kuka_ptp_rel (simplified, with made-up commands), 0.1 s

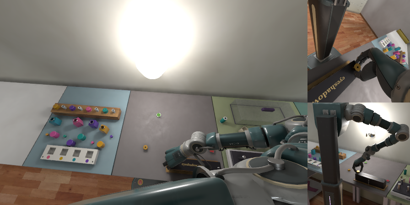R joints 34 65 -100 118 -110 28 122, 178 -126 88, -1 0 -100, -24 97 0, 23, tips 12 27 124, 23 65 125, 6 64 125, -10 41 58, -22 41 52. Torso joints 895. Base. Camera 120 -17 822, 52 -9 -85, -17 -99 0

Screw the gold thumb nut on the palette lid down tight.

GRIP(26.0)
